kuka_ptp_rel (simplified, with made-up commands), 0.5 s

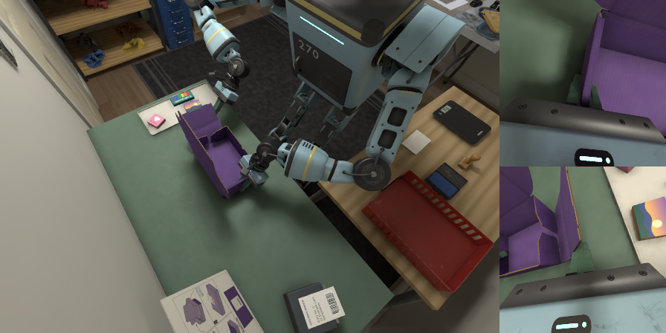R joints 93 54 -117 132 2 -72 119, 427 -221 75, 70 4 -71, -14 -97 -20, 0. L joints 74 28 -81 96 28 -69 67, 543 96 25, 51 -8 -86, -13 -99 2, 9. Torso joints 443. Base. Camera 789 378 857, -35 -34 -87, -75 66 4

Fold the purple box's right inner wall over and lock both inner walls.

R: PTP_REL {A1 6.19, A2 1.64, A3 2.76, A4 -0.57, A5 13.43, A6 15.88, A7 0.49}
R: GRIP(0.1)
L: GRIP(4.2)
